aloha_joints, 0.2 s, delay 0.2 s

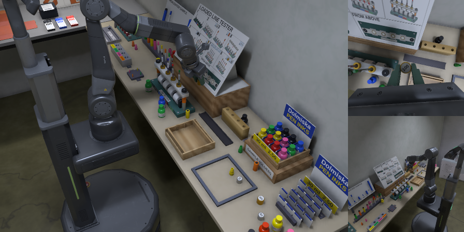R joints 13 11 98 15 50 -38, 477 -118 229, 39 11 -91, 29 -96 1, 25. Torso joints 404. Base. Camera -170 -1174 1088, 33 68 -65, 89 -45 -1
[0.235, 0.201, 1.709, 0.264, 0.881, -0.666, 0.23, 0.404, 0.000, 0.000, 0.000]

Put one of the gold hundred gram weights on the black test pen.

[-0.192, 0.038, 1.831, -0.152, 0.873, 0.345, 0.17, 0.404, 0.000, 0.000, 0.000]
